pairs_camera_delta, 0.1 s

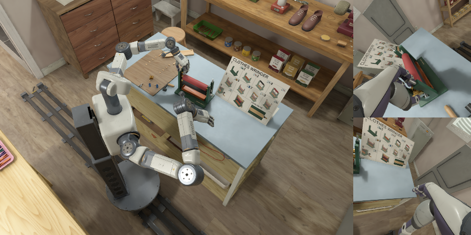R 129 31 1383, 1 58 81, 98 -17 12, 96, tips 15 -12 123, 21 106 124, 4 106 125, -13 107 122, -28 104 102. L 36 -331 1808, 1 58 81, -80 -48 36, 31, tips 16 -22 124, 21 -69 125, 4 -68 126, -13 -62 121, -27 -66 109. Base. Camera 2293, 0 -58 -81

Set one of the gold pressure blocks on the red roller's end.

R: position x=+0 y=+0 z=+0 | L: position x=-1 y=-21 z=-29 grip=+9 thumb thumb_x=-1 thumb_y=+4 thumb_z=+0 index index_x=+0 index_y=-6 index_z=+0 middle middle_x=+0 middle_y=-6 middle_z=+0 ring ring_x=+0 ring_y=-11 ring_z=+0 little little_x=+0 little_y=-10 little_z=+0 | base forward=+0 left=+0 turn_left=+0.0
